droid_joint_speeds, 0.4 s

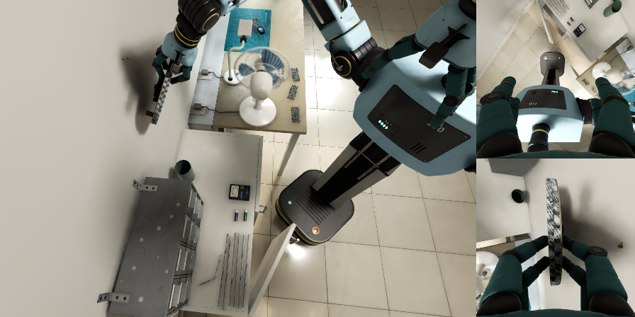R joints -5 128 6 92 101 -69 55, 503 -535 1362, 37 -38 -85, 60 -60 53, 10, tips 19 -16 130, 19 11 131, -19 11 131, -19 -16 130. L joints 155 -3 -94 57 -28 115 -17, 280 -56 1550, 0 0 -100, 0 -100 0, 112, tips 19 66 131, 19 -66 131, -19 -66 131, -19 66 131. Torso joints 885. Camera 667 -27 1856, -26 -33 -91, -77 64 -1

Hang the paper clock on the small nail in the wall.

[-0.27, 0.14, 0.27, -0.52, 0.24, -0.17, -0.32, 1.00, 0.000, -0.003, 0.001, 0.000, 0.003, 0.002, 0.000, 0.006, 0.005, 0.000, -0.005, 0.005, 0.00, 0.00, 0.00, 0.00, 0.00, 0.00, 0.00, 0.00, 0.000, 0.000, 0.000, 0.000, 0.000, 0.000, 0.000, 0.000, 0.000, 0.000, 0.000, 0.000, 0.000]
